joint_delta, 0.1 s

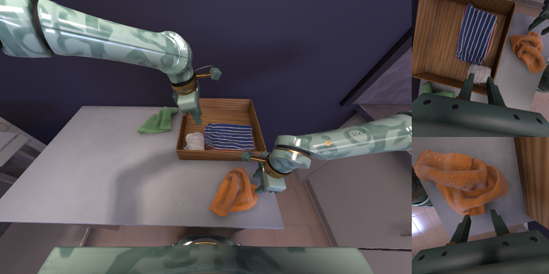R joints 101 49 -123 135 -132 73 -15, 322 -184 856, -1 9 -100, 99 -10 -1, 44. L joints 121 19 -116 96 130 -67 -4, 499 25 1008, 8 -22 -97, -100 -1 -8, 28. Torso joints 310. Base. Head 0 52. Camera 152 0 1338, 62 0 -79, 0 -100 0

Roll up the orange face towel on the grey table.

R477491489483476483532500 L500500500500500500500500 B500500500 E501500
